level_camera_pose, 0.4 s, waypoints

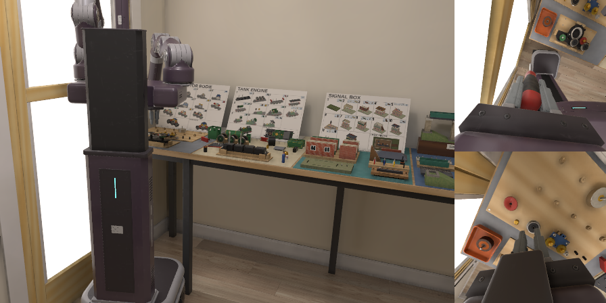R -388 432 2193, -3 100 8, 92 -1 38, 18. L -603 149 1946, 0 100 -1, 98 -1 -22, 30. Base. Camera 507, 1 26 97, 100 -3 0
R403608798497600508592499538018 L349537736500600499598499478030 B500500500

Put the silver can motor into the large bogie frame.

R436609822499598518599499510018 L349537736500600499598499478021
